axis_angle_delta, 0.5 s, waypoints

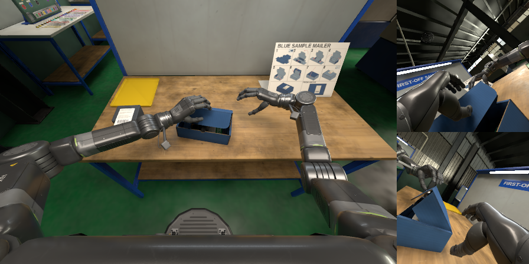R 573 -223 982, 19 65 -73, 36 65 67, 81, tips 15 -1 124, 21 95 126, 4 95 125, -13 95 122, -27 96 106. L 475 -25 1028, 40 -75 -53, -19 50 -85, 46, tips 15 -17 124, 21 -78 125, 4 -78 125, -12 -79 122, -28 -80 109. Base. Head 0 52. Camera 73 0 1426, 61 0 -79, 0 -100 0

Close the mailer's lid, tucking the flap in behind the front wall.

right position: 5.1 2.7 -1.4; rotation: -0.88 -0.44 0.16 21.4; thumb: 0.0 0.0 0.0; index: 0.0 0.0 0.0; middle: 0.0 -0.1 0.0; ring: 0.0 0.0 0.0; little: 0.0 0.0 0.0
left position: 0.0 -0.1 -0.1; rotation: -0.78 -0.53 -0.32 0.1; gripper: 4.8; thumb: -0.1 0.1 0.0; index: 0.1 0.0 0.0; middle: 0.0 0.0 0.0; ring: 0.0 0.1 0.0; little: 0.0 0.0 0.0
base: 0.0 0.0 0.0
